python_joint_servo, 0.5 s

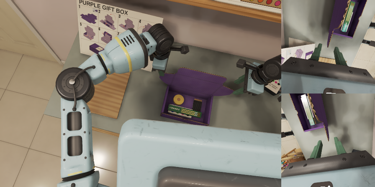R joints 122 28 -104 73 110 -78 -50, 594 -163 227, -2 17 -99, 100 2 -1, 40. L joints 118 29 -98 74 104 -81 -45, 590 155 229, -1 -17 -99, -100 -2 1, 41. Torso joints 452. Base. Camera 214 151 977, 31 8 -95, 27 -96 0
right.servo_j([2.121, 0.492, -1.821, 1.266, 1.913, -1.363, -0.866])
right.gripper.move(0.040)
left.servo_j([2.062, 0.499, -1.706, 1.290, 1.823, -1.418, -0.780])
left.gripper.move(0.041)
torso.move(0.452)
base.move(0.000, 0.000, 0.000)

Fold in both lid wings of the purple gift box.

right.servo_j([2.098, 0.495, -1.831, 1.291, 1.885, -1.323, -0.829])
right.gripper.move(0.033)
left.servo_j([2.037, 0.503, -1.718, 1.306, 1.810, -1.379, -0.774])
left.gripper.move(0.031)
